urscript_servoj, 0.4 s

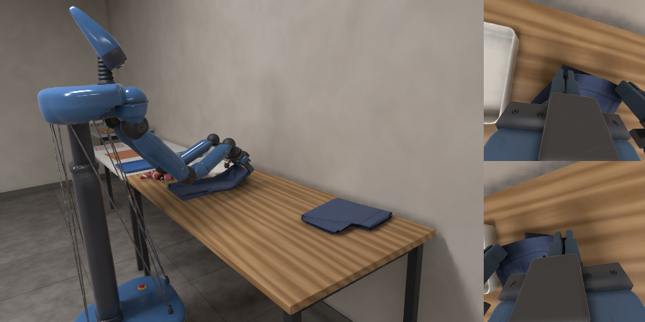R joints -17 35 79 -6 -74 18, 743 -40 97, 64 9 -76, 1 -99 -10, 9. L joints -11 32 86 -3 -76 14, 738 98 105, 66 -7 -75, 1 -99 11, 7. Torso joints 582. Base. Camera -246 -1666 628, 48 84 -24, 86 -51 -5
servoj([-0.2907, 0.6104, 1.3863, -0.1031, -1.2991, 0.3064]) # right
rq_move(231) # right
servoj([-0.1962, 0.5536, 1.5005, -0.0588, -1.3267, 0.2404]) # left
rq_move(237) # left
set_torso([0.582])
set_base([0.000, 0.000, 0.0000])

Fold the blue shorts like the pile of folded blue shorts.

servoj([-0.2731, 0.6783, 1.1905, -0.0578, -1.2607, 0.2942]) # right
rq_move(235) # right
servoj([-0.1892, 0.5691, 1.4461, -0.0360, -1.3185, 0.2463]) # left
rq_move(234) # left
set_base([0.000, 0.000, 0.0001])
